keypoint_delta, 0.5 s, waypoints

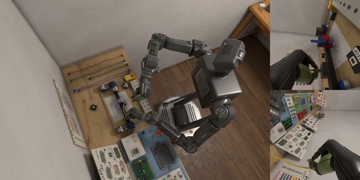R 26 965 346, -70 64 -32, 42 0 -91, 2, tips 16 33 125, 16 56 127, 7 45 65, -10 42 58, -22 41 53. L -17 1325 339, -71 67 -23, 53 29 -79, 0, tips 9 -39 123, 16 -59 126, 7 -45 63, -10 -43 56, -22 -42 51. Base. Camera 1424, 3 92 38, 100 -3 0

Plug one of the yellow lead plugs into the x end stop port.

R499500500502501495499501503t501509498i502490497m500500500l500500500 L503509496500502504499501504t508484494i504521492m500500500r500500500l500500500 B500500500
